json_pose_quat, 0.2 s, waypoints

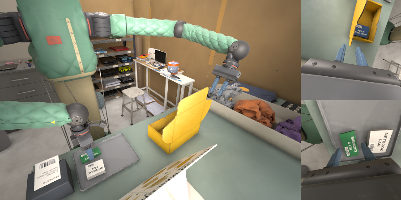R 595 -70 37, 0 0 -100, 100 7 0, 61. L 762 543 240, 1 -46 -89, -99 -11 5, 30. Base. Camera 1095 -70 560, -71 47 -51, 55 83 0
{"right": {"position": [0.595, -0.070, 0.037], "rotation": [0.002, -0.681, -0.733, 0.000], "gripper": 0.061}, "left": {"position": [0.762, 0.543, 0.240], "rotation": [0.173, 0.728, -0.644, 0.158], "gripper": 0.030}, "base": [0.000, 0.000, 0.000]}

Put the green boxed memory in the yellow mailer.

{"right": {"position": [0.595, -0.070, 0.023], "rotation": [0.001, -0.681, -0.733, -0.001]}}
